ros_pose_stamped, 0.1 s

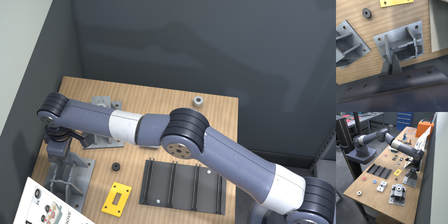R 713 -122 922, -1 1 -100, 4 100 1, 6. Base. Camera 413 516 2092, 2 -58 -81, -99 -11 6
pose: {position: {x: 0.7126, y: -0.1223, z: 0.9219}, orientation: {x: -0.018, y: -1.000, z: -0.006, w: 0.004}}
gripper: {position: 0.0058}
base: {forward: 0.0000, left: 0.0000, turn_left: 0.000}

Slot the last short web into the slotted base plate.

pose: {position: {x: 0.7122, y: -0.1223, z: 0.9079}, orientation: {x: -0.019, y: -1.000, z: -0.005, w: 0.004}}
gripper: {position: 0.0000}
base: {forward: 0.0001, left: 0.0000, turn_left: 0.000}
